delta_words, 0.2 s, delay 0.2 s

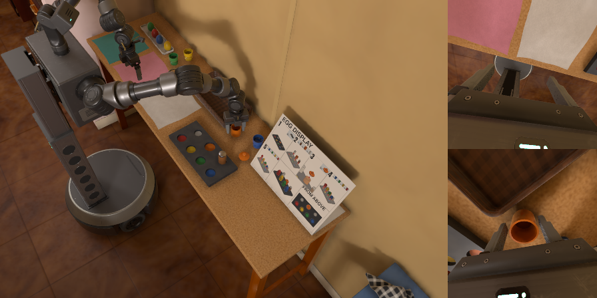R 68 1456 1147, 1 100 0, 98 -1 21, 64. L -423 1284 1366, 0 100 0, 60 0 -80, 110. Camera 1486, 1 82 58, 100 -1 0

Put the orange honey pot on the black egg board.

R right 0 close 6 L right 0
